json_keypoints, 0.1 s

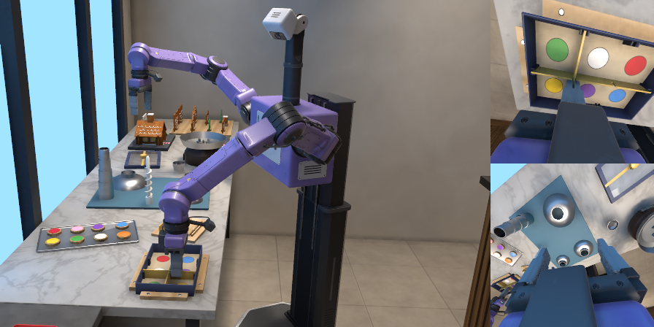R 477 -436 312, 0 0 -100, -66 -75 0, 94. L 548 334 29, 0 0 -100, -40 -92 0, 2. Base. Camera 859 1481 723, -38 -87 -31, -92 39 3
{"right": {"points": [477.1, -436.3, 431.7, 514.7, -393.5, 311.6, 439.2, -479.0, 311.7]}, "left": {"points": [548.5, 334.6, 149.0, 544.1, 324.2, 29.0, 552.8, 344.2, 28.9]}, "base": [0.0, 0.0, 0.000]}

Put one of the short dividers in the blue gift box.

{"right": {"points": [477.4, -436.3, 431.5, 515.0, -393.5, 311.5, 439.5, -478.9, 311.6]}, "left": {"points": [547.2, 335.4, 147.9, 540.5, 319.4, 27.9, 554.1, 350.3, 27.8]}, "base": [-0.2, 0.0, 0.000]}
